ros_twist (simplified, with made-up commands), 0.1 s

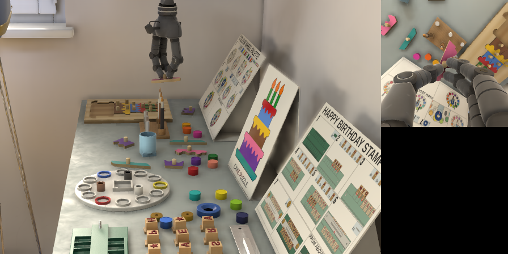R 641 69 192, 0 -1 -100, -47 88 -1, 1, tips 0 -13 176, 15 13 179, -15 8 176. Camera 292 -1866 648, 21 93 -31, 98 -21 2

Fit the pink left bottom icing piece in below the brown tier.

twist: {linear: {x: -0.130, y: 0.215, z: -0.055}, angular: {x: -0.02, y: -0.02, z: 1.18}}
gripper: {position: 0.000}
thumb: {thumb_x: 0.000, thumb_y: 0.000, thumb_z: 0.000}
index: {index_x: 0.000, index_y: 0.000, index_z: 0.000}
middle: {middle_x: 0.000, middle_y: 0.000, middle_z: 0.000}
